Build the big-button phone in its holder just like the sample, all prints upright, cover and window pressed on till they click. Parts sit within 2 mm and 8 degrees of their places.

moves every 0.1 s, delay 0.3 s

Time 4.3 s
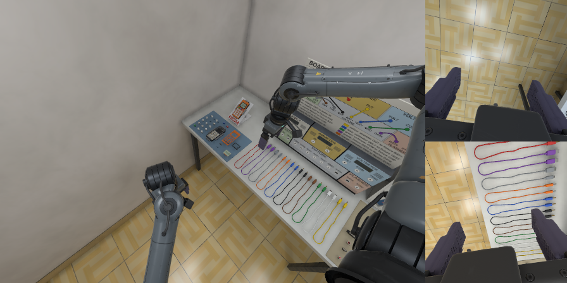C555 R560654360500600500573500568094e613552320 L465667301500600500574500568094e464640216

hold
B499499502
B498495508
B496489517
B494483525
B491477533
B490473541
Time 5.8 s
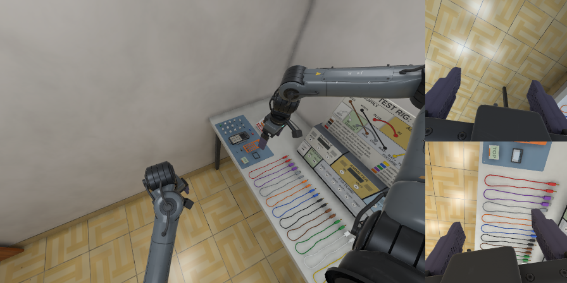C555 R557654363501600500572500570094e611552321 L463667301500600500572500570094e462640217

B482446580
B482445580
B482446580
B483447579
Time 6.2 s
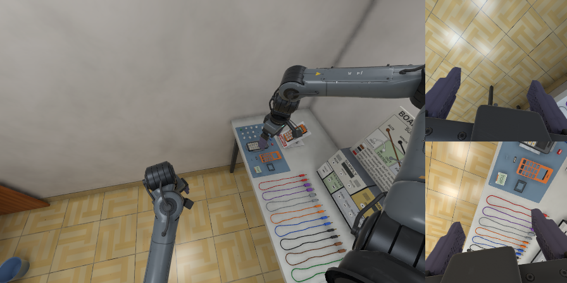C555 R555655366501600500571500571094e609553325 L462668303500600500571500570094e461641219

B483449577
B483451573
B484453569
B485456565
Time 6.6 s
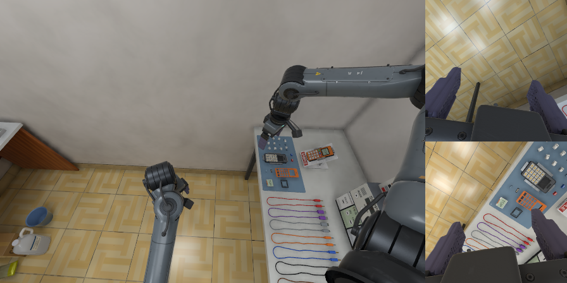C555 R556654364501600500571500570094e611552323 L463668302500600500572500570094e462641219

B486460560
B487464554
B489468548
B490473541
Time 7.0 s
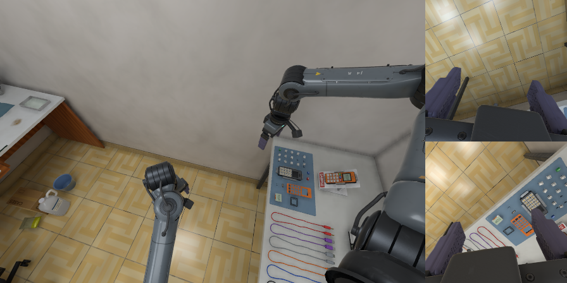C555 R558655365501600500572500569094e612553324 L464669304500600500572500569094e463642220

B492478533
B493483525
B495489517
B498495509
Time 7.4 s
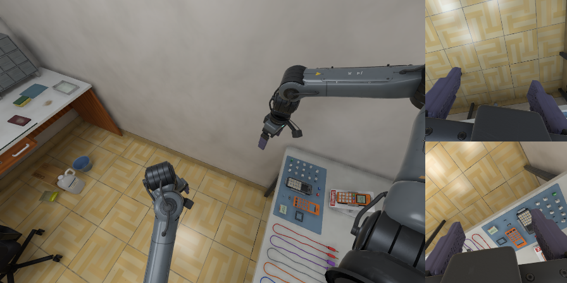C554 R562653359501600500573500568094e615551318 L467666299500600500573500568094e466639215

hold
hold
hold
hold
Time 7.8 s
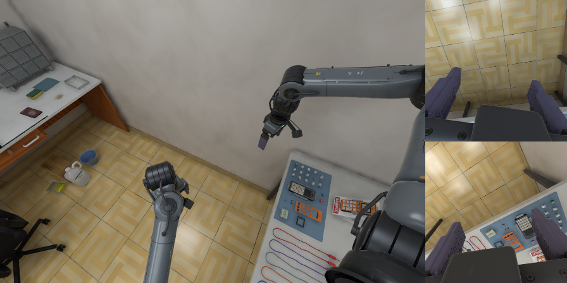C554 R563653358500600500574500568094e615551318 L467666299500600500574500567094e466639215

hold
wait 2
R501501500500498500500
R502501500500496500500
R502502500500494500500
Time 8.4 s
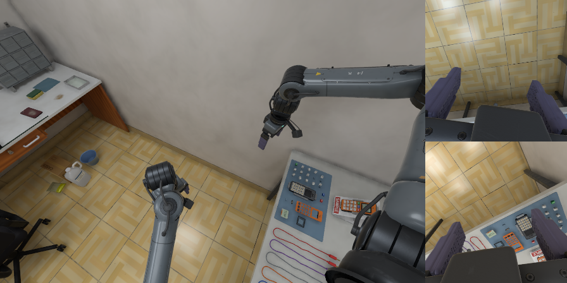C554 R563653358500600500574500567094e615551318 L467666299500600500574500567094e466639215

R503503500500491500500
R504504500500489500500
R505504501500488500500
R506505501500486500500
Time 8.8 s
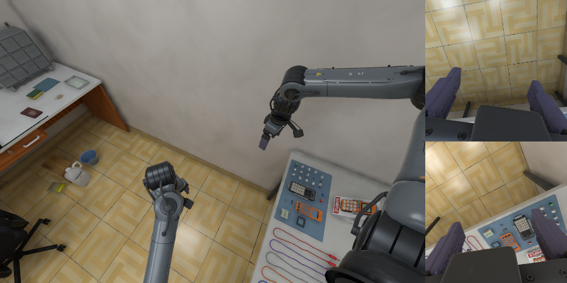C554 R563653358500600500570500572094e616551318 L467666299500600500574500567094e466639215

R506505500501484500500
R507506500501482500500
R508507499500480500500
R509507500500478500500
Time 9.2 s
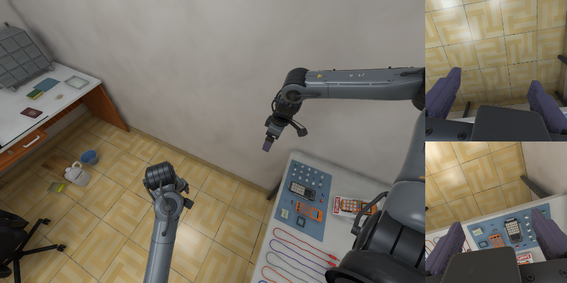C554 R566655359500600500555500584094e616551318 L467666300500600500574500567094e466639215

R509508500500477500500
R509509499500476500500
R510509499500474500500e503502498
R511509499500473500500e505503497
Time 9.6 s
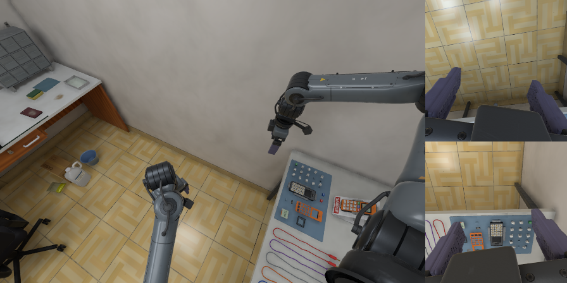C554 R569658358500600501527499596094e618552317 L467666299500600500574500567094e466639215

R511510498501472500500e506503496
R510511498501470500500e503503498
R510511497500469499500e502503499
R511511497500469499500e505503497
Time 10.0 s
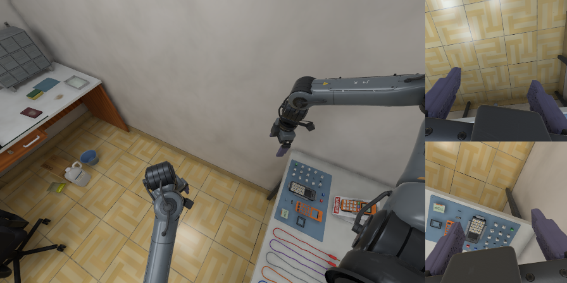C554 R574662358500600500487500599094e620553316 L467666299500600500574500567094e466639215

R511511497500469500500e506503496
R511512496500468500500e506503496
R511512496500468500500e503503498
R511511496500468500500e504503497
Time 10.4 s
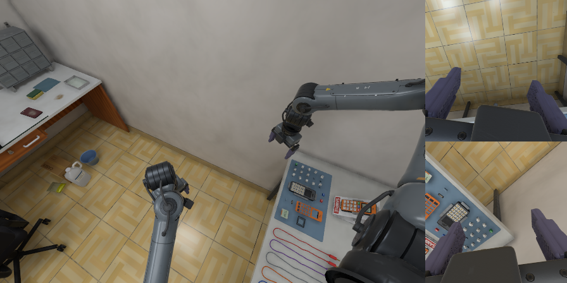C554 R578667357500600501444500583094e622554314 L467666300500600500574500567094e466639215

R510511495501467500500e504504497
R510512495501468500500e503504498
R510512495500468500500e503503498
R510511495500469500500e503506498
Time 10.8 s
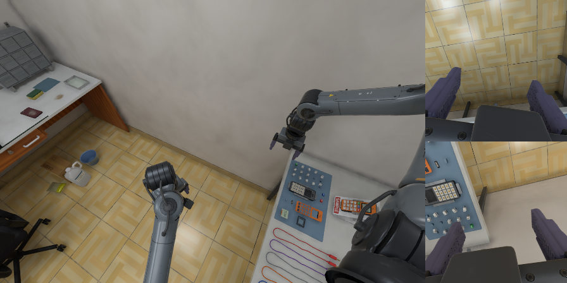C554 R583672355500600500411500546094e623556313 L467666300500600500574500567094e466639215

R509511495500470500500e503505498
R508511495500470500500e503504498
R508510494500471500500e504504497
R508510494500472500500e504503497
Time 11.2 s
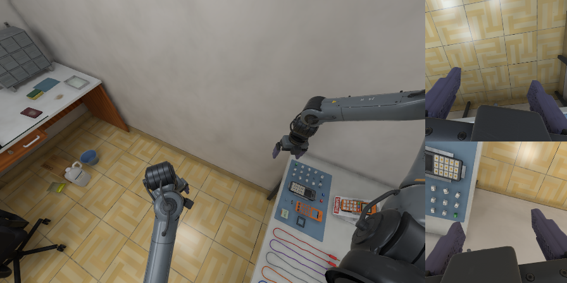C554 R588677353500600500400500498094e625558312 L467666299500600500574500567094e466639215

R507510494500473500500e503503498
R507509495500475500500e501501499
R506508495501477500500e501502499
R506507495500478500500e501503499
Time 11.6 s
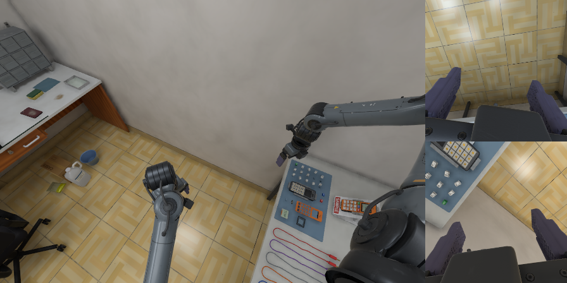C554 R591682350500600500411500454094e627560311 L467666299500600500574500567094e466639215

R505507496500480500500e503503498
R505507496500482499500
R504505497500484500500
R503506496500486500500
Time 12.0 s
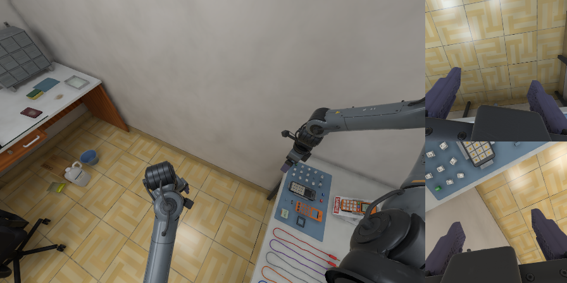C554 R594686348500600500434500425094e627561310 L467666299500600500574500567094e466639215

R503504496500488500500
R502504496500489500500
R502503498500492500500e501503499
R501502499500494500500
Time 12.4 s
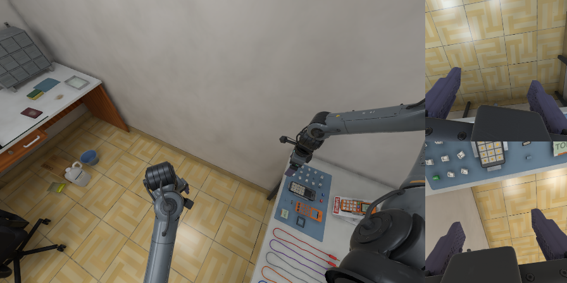C554 R596689346500600500454500411094e628562310 L467667299500600500574500567094e466639215

hold
R501500500500499500500
hold
hold
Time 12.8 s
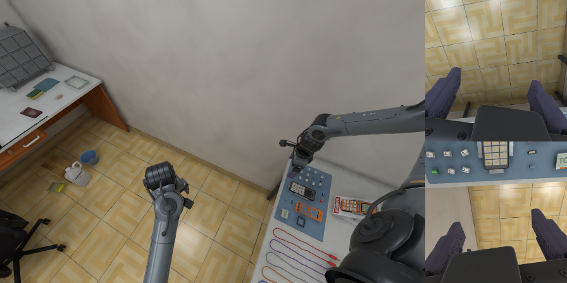C554 R597690345500600500467500406094e628562310 L467666299500600500574500567094e466639215

R500500500500500500460
R502501499500500500460
R506502497500500500460
R512504494
R516506491500500500460
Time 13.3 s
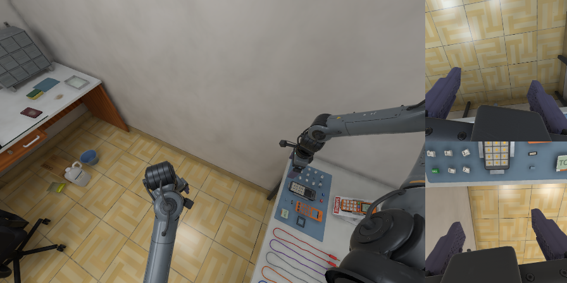C554 R597690345500600500468500405094e628562310 L467666299500600500574500567094e466639215

R517507491500500500460
R515506492500500500460
R511504494500500500460
R507502496500500500460
